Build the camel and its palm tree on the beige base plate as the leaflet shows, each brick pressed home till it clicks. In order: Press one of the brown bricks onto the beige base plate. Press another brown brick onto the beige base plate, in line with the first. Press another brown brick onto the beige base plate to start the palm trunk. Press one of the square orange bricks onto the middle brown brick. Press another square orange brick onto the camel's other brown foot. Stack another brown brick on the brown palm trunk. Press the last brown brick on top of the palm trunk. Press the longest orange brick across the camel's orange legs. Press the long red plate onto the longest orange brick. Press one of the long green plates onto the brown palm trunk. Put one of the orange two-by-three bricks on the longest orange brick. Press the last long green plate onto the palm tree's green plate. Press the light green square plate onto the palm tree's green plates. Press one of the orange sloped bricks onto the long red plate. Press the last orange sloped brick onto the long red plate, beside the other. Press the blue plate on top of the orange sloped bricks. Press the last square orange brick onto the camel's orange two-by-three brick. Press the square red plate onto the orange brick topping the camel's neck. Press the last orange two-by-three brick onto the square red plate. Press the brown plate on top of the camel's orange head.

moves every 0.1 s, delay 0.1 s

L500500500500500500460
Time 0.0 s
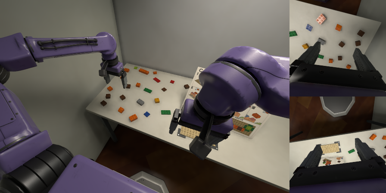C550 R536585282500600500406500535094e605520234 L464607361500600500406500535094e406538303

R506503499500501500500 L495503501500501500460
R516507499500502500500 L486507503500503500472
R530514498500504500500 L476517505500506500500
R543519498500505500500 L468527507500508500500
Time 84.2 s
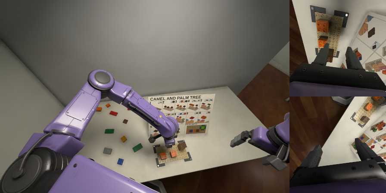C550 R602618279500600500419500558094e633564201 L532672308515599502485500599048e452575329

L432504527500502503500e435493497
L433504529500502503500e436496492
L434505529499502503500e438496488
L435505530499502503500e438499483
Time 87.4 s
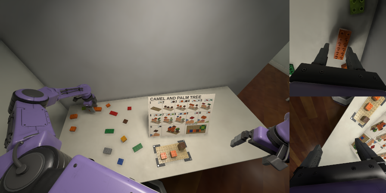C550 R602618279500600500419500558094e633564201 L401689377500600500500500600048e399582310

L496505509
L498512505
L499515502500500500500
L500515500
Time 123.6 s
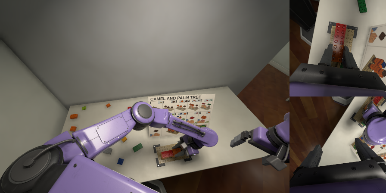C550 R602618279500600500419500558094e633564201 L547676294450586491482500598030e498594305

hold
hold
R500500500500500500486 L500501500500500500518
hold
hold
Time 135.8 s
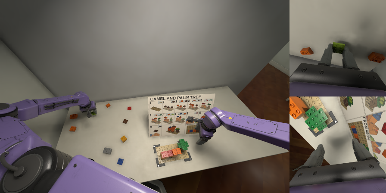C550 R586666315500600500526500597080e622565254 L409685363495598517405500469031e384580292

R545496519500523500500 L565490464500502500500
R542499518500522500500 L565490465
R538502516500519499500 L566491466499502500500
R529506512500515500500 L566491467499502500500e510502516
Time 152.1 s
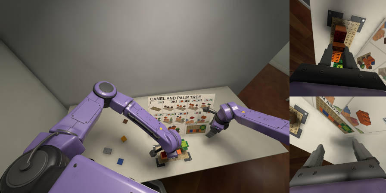C550 R605669323500600499557500582080e623570254 L538674292517598503482500598030e460589327

L502500501
L504500501
L504501501
L502503500
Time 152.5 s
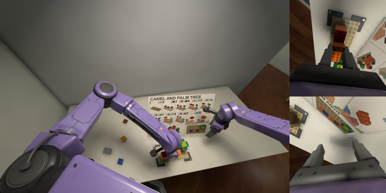C550 R605669323500600499557500582080e623570254 L539674293517598503482500598030e461589327

L501505500
L500506500
L500509500
L500511500
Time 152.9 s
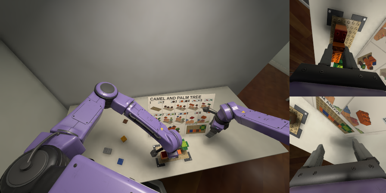C550 R605669323500600500557500582080e623570254 L540675293517598503482500598030e461590327

L500512500
hold
L500508500e499507499
L499505500
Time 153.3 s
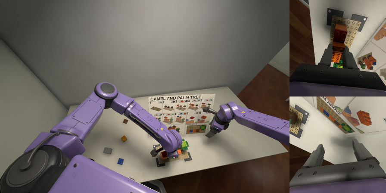C550 R605669323501600500557500582080e623570254 L540675293518598503482500598030e462590327

L499504500
hold
hold
L500500499
L500498499
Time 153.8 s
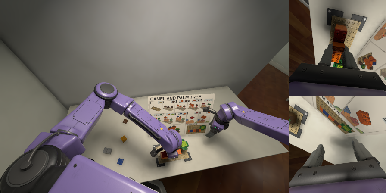C550 R605669323500600500557500582080e623570254 L540675293518598503482500598030e461590327

hold
L500498500
L499501499
L499505499
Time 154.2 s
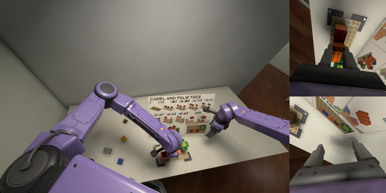C550 R605669323500600500557500582080e623570254 L540675292517598503482500598030e461590327

L499509500
L500511500
L500511500
L500508500
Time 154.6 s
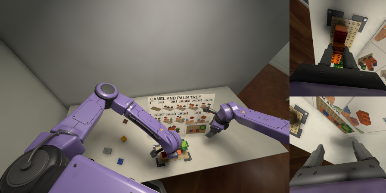C550 R605669323501600500557500582080e623570254 L540676292517598504482500598030e461591327

L500504500
L500501500e497503500
L500500500
hold
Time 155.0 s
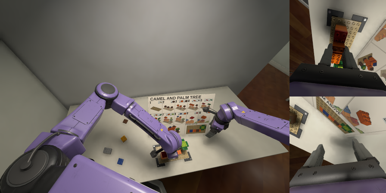C550 R605669323500600499557500582080e622570254 L539676292517598504482500598030e461591327

hold
hold
L500500500500500500518
hold
hold
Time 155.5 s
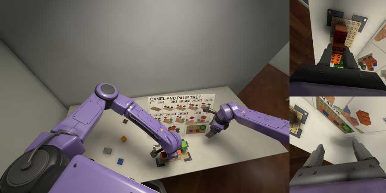C550 R605669323500600499557500582080e623570254 L539676292517598503482500598048e461591327

hold
L500494500
L500483500
L491475501499497501500
L474476503499492504500e482481506
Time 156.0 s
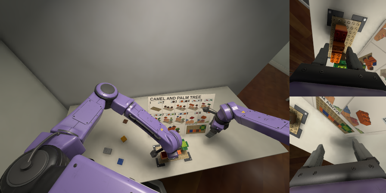C550 R605669323500600499557500582080e623570254 L540675292517598503482500598048e461590327

L455484505498486507500e471483506
L441493505497482509500e462487505
L432500504496479511500e458488503
L429504502495478511500e453489501
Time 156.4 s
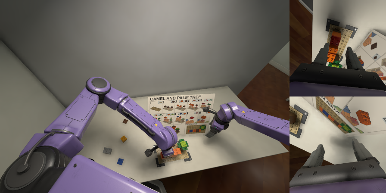C550 R605669323500600499557500582080e622570254 L528668293511599503470500595048e453584329

L428506499495478511500e451491498
L429507497494477511500e448493495
L429508494493477511500e447498490
L430509492492477511500e445500486
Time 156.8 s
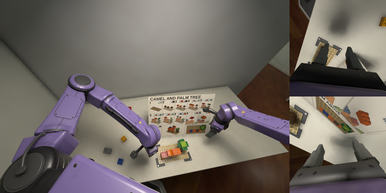C550 R605669323500600499557500582080e622570254 L502670294498600498445501583048e432581328

L430510489492477510500
L431510487492478509500
L432510484491478509500
L433510481491477508500e436502460
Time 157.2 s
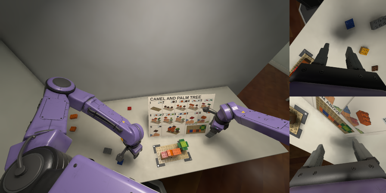C550 R605669323500600499557500582080e623570254 L480673290490599488425501567048e412580320

L433511479490477508500e436504451
L434512477490477507500e435505440
L435513475489478506500e438504430
L436513472489478505500
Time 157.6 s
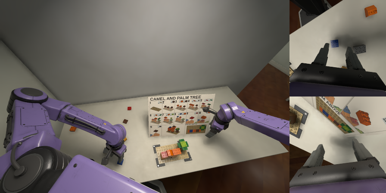C550 R605669323500600499557500582080e623570254 L461676285487596476412501548048e396581308

L437514469489477505500
L438515467488477504500
L442516467489479504500
L449515470490482503500
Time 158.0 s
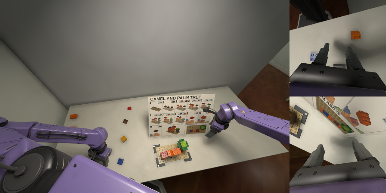C550 R605669323500600499557500582080e623570254 L438681274492591459402501521048e377582273

L460515476492486502500
L474516484495490501500
L486514491497495501500
L494509497
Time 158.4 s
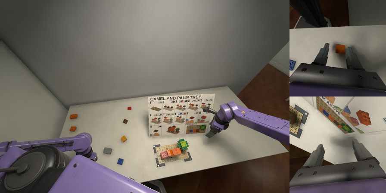C550 R605669323500600500557500582080e623570254 L426686267498587451400501505048e375581262

hold
hold
hold
L499505500
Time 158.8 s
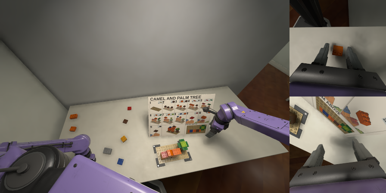C550 R605669323500600499557500582080e623570254 L425687266498587450400500504048e375581262

L498511501
L498515502
L499514501
L499509501
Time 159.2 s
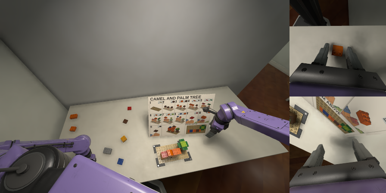C550 R605669323500600500557500582080e623570254 L424691267498587450400500504048e376582267

L500504500
hold
hold
hold
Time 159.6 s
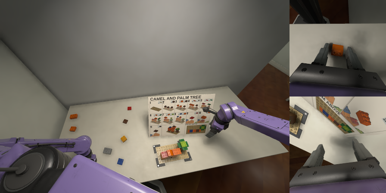C550 R605669323500600500557500582080e623570254 L424692267498587450400500504048e376582269

L500500500500500500460
L500500500500500500460
L500500500500500500469
hold
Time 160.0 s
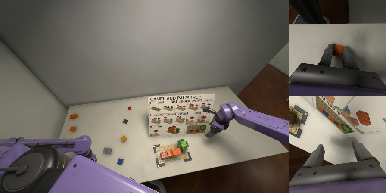C550 R605669323500600499557500582080e623570254 L424692267498587450400500504030e376582269

L501499500
L505492503500502500500
L511485507500505500500
L524480514500510500500
L537480520500515500500
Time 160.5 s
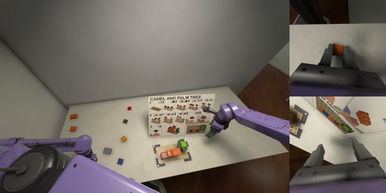C550 R605669323501600499557500582080e623570254 L426690268496587450400500507030e376582270

L548481526500519500500
L555482529500521500500
L559483529500522500500
L561484526500523500500e568496586
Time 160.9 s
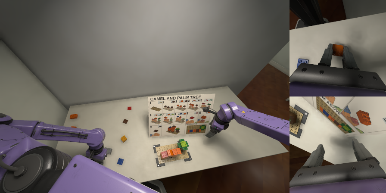C550 R605669323501600500557500582080e623570254 L439684275487587452403500525030e383582290

L562485523499523499500
L564485521499523499500
L565486520499524499500
L566487518500524499500e583499538
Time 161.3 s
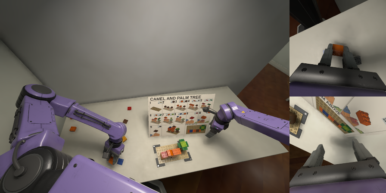C550 R605669323501600500557500582080e623570254 L461679284473586457415499552030e414580321

L567488516500524499500e581499528
L567488513500524499500e579502518
L567489510500524499500e578500511
L568489507500524499500e578502503
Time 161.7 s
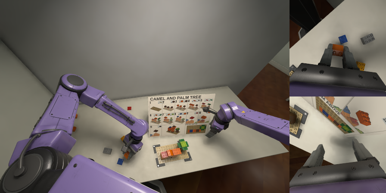C550 R605669323501600499557500582080e622570254 L483674290462586466433500574030e440580329

L568491505500523499500e575502497
L569491503500523500500e574504490
L569493501500524500500e572507484
L568494499500523499500e568507479
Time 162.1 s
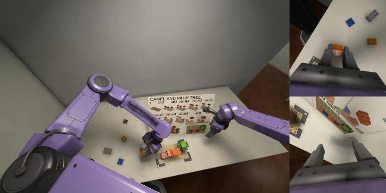C550 R605669323500600499557500582080e623570254 L506671292455586477455500589030e466581327

L561497497500521499500e558507477
L551500496501517499500e548509477
L535505497501513499500
L521509498501508499500
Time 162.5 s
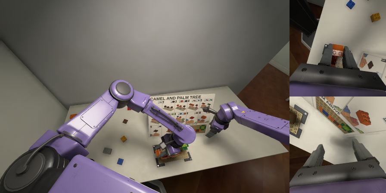C550 R605669323500600500557500582080e622570254 L525670291451586488477500597030e483584320

L510509500
hold
hold
hold
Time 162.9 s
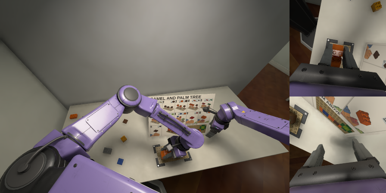C550 R605668323500600499557500582080e623570254 L530672290451586491482500598030e486586318

hold
L502500501
L504500501
L504501501
L502503500
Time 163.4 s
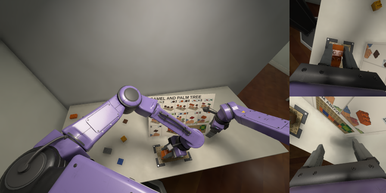C550 R605668323500600499557500582080e623570254 L531672291451587491482500598030e487586317

L501505500
L500506500
L500509500
L500511500
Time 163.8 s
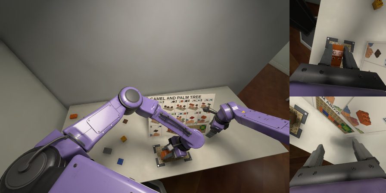C550 R605668323500600500557500582080e623570254 L531674291450586491482500598030e487587317

hold
hold
L500504501
L500501501
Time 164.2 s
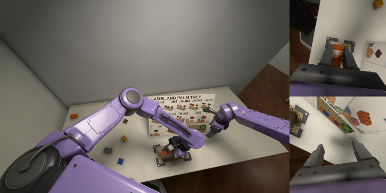C550 R605668323501600500557500582080e623570254 L531675291450586491482500598030e488587317

hold
L500500500
hold
hold
L500500500500500500518
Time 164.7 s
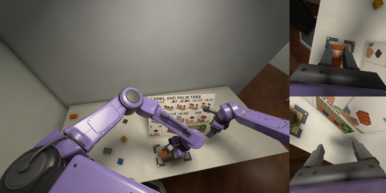C550 R605668323500600500557500582080e623570254 L531674291450586491482500598030e488587317

hold
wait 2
L499499500
L499489500e496496503
L497480500
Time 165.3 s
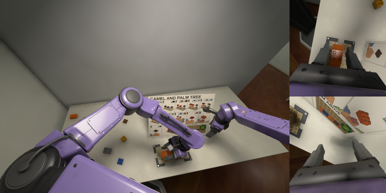C550 R605668323500600500557500582080e623570254 L531674291450586491482500598048e487587316

L487475499500502498500
L472480498500505496500
L455491496501508493500e458487523
L443501496501510492500e448494524
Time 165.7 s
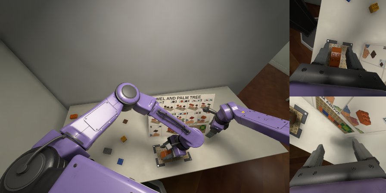C550 R605669323500600499557500582080e622570254 L526668290453588493485500599048e479581322

L437510494501511491500e442501522
L435514494500512491500e440502518
L436516494500512491500e438507513
L437517494500511491500
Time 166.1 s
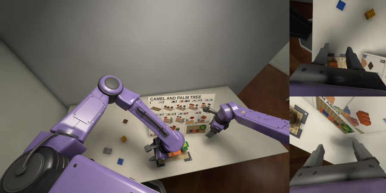C550 R605669323500600499557500582080e623570254 L508670289461592499496500600048e465581327

L437519493499511491500
L438521493499511491500e430511498
L438522493499511491500e426513491
L441523492499511491500e423512485
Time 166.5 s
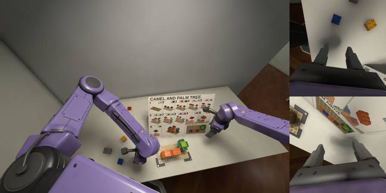C550 R605669323500600499557500582080e623570254 L485677287472596503510500599048e437585328

L447523493499509492500e432509480
L457522494499508494500e444508479
L471521496499505496500e465507484
L483518498
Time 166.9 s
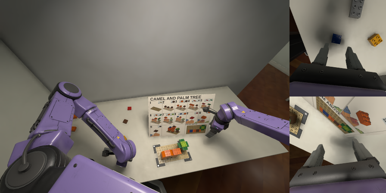C550 R605669323500600500557500582080e623570254 L468685285482598504521500598048e417588322

L492513499500501499500
hold
hold
L500500500
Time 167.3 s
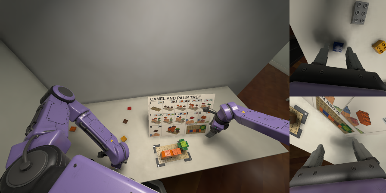C550 R605669323500600499557500582080e622570254 L465689284483598504522500597048e415589321

hold
hold
L500508501500501500500
L499515502
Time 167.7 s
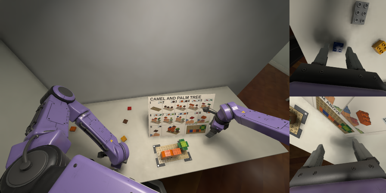C550 R605669323500600499557500582080e623570254 L465689284483598504523500597048e416589321

L499519502
L499516501
L500510500
hold
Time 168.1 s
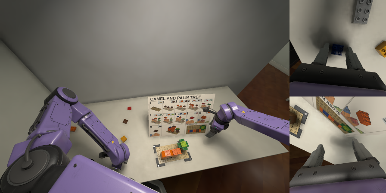C550 R605669323500600499557500582080e623570254 L465695284483598504523500597048e418592321

hold
hold
L500500500500500500460
L500500500500500500460
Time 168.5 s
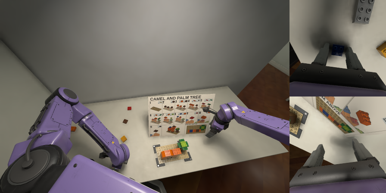C550 R605669323500600500557500582080e623570254 L465695285483598504523500597048e418592321

L500500500500500500466
hold
L500499500
L503490501500499500500
L508480501e498492501
L521470502500496500500
